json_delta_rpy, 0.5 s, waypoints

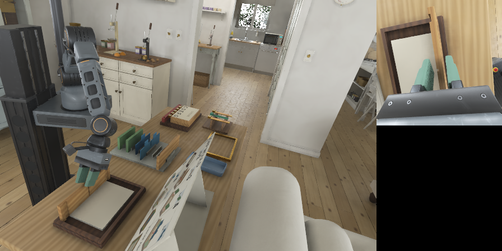R 293 -511 89, -21 -53 -82, -93 36 0, 26. Base. Camera 560 -1070 615, 7 89 -46, 99 -2 11

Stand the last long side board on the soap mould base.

{"arm": {"position": {"x": 71.2, "y": 75.1, "z": 36.9}, "rotation": {"roll": -0.3, "pitch": 0.0, "yaw": 0.1}, "grip": 0.31}, "base": {"forward": 0.3, "left": 0.0, "turn_left": 0.0}}
